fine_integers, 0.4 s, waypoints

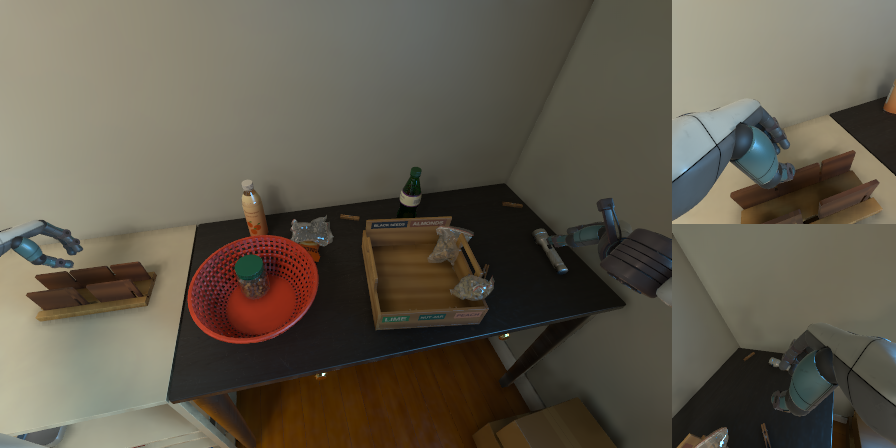R 738 -408 1006, 59 35 -73, 49 -87 -1, 40, tips 21 28 153, 30 88 154, 6 89 154. L 509 826 900, 23 -34 -91, -92 -37 -10, 27, tips 21 -34 153, 29 -81 155, 6 -81 155. Base. Head 12 44. Camera 139 17 1529, 70 15 -69, 21 -98 0
73760,-40843,100610,-26587,-6995,-10551,4020,2150,2768,15305,2992,8803,15439,615,8853,15410,50901,82633,89968,24176,-16637,5896,2654,2126,-3436,15303,2938,-8132,15467,586,-8126,15467,0,0,0,2108,7676

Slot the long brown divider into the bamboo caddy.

73747,-40835,100557,-26589,-6994,-10549,4026,2144,2779,15305,2991,8807,15436,613,8835,15404,50790,82893,82495,24156,-16447,5927,2648,2143,-3475,15375,2935,-8138,15465,584,-8091,15433,-4,9,4,2083,7676
